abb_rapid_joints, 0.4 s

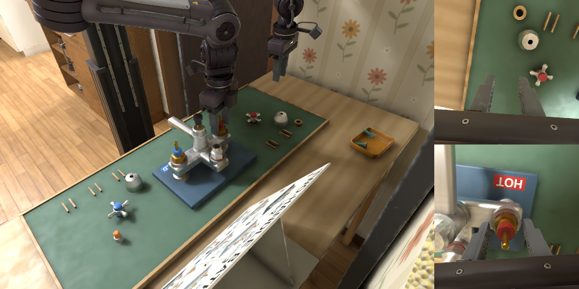R joints 72 -4 -97 65 -77 -14 140, 448 78 111, 0 0 -100, -32 95 0, 44. L joints 94 67 -117 106 -67 -5 -37, 418 342 159, 0 0 -100, 28 -96 0, 32. Torso joints 837. Base. Camera 934 -298 580, -60 45 -66, 62 78 -4
T_ROB_R: MoveAbsJ [72.1,-3.7,-97.5,64.7,-76.7,-13.5,139.7], vmax, fine, tool0;
T_ROB_R: g_MoveTo 44.4;
T_ROB_L: MoveAbsJ [94.2,67.4,-117.4,106.0,-66.7,-4.8,-36.5], vmax, fine, tool0;
T_ROB_L: g_MoveTo 32.3;
Set_torso [836.9];
Set_base [0.0,0.0,0.0];

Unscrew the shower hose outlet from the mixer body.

T_ROB_R: MoveAbsJ [78.6,-3.2,-100.5,69.4,-76.9,-7.4,144.6], vmax, fine, tool0;
T_ROB_L: MoveAbsJ [94.2,67.5,-117.4,106.0,-66.8,-4.8,-36.5], vmax, fine, tool0;
